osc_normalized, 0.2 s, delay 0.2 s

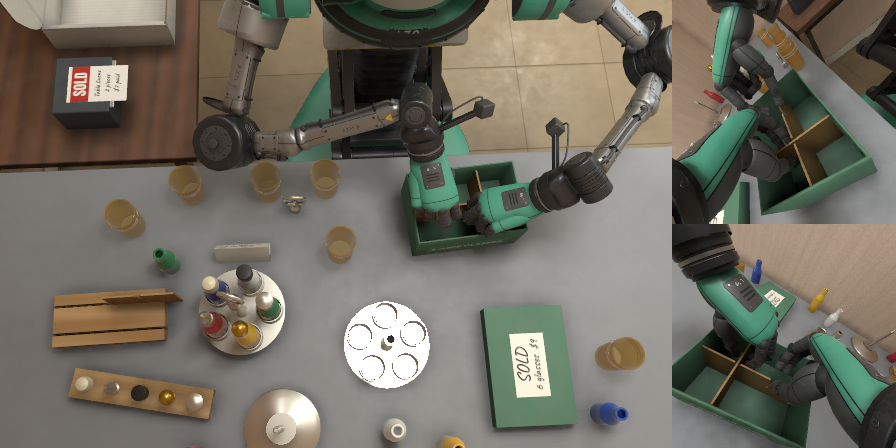R 414 65 105, 2 23 -97, 99 10 4, 14, tips 15 32 125, 24 62 125, 7 61 125, -10 40 66, -21 39 59. L 426 139 71, 3 -5 -100, -7 100 -5, 15, tips 15 -32 124, 24 -62 125, 7 -62 126, -10 -40 66, -22 -39 60. Base. Camera 758 -156 1182, -28 2 -96, 4 100 1

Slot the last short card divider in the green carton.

[0.175, -0.141, 0.196, -0.033, 0.002, -0.010, 0.70, 0.000, 0.000, 0.000, 0.000, 0.000, 0.000, 0.000, 0.000, 0.000, 0.000, 0.000, 0.000, 0.000, 0.000, 0.000, 0.016, -0.016, 0.144, -0.041, 0.050, 0.028, 0.69, 0.000, 0.000, 0.000, 0.000, 0.000, 0.000, 0.000, 0.000, 0.000, 0.000, 0.000, 0.000, 0.000, 0.000, 0.000, 0.000, 0.000, 0.000]
